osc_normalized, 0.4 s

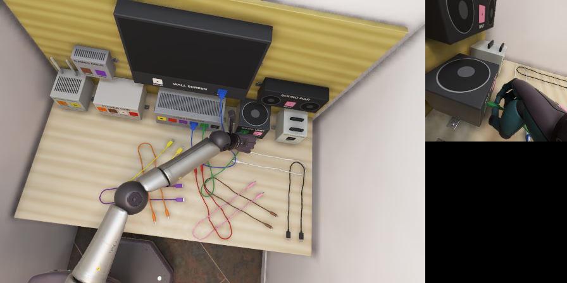R 735 -469 53, 44 -2 -90, -4 -100 1, 0, tips 18 35 106, 19 56 108, 7 45 62, -10 43 56, -22 42 51. Base. Camera 310 -265 1158, 33 -6 -94, 12 -99 11

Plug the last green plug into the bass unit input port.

[0.045, 0.006, -0.006, 0.007, -0.020, -0.028, 1.00, 0.007, 0.051, -0.033, 0.007, -0.038, -0.032, 0.000, 0.000, 0.000, 0.000, 0.000, 0.000, 0.000, 0.000, 0.000, 0.000, 0.000, 0.000]
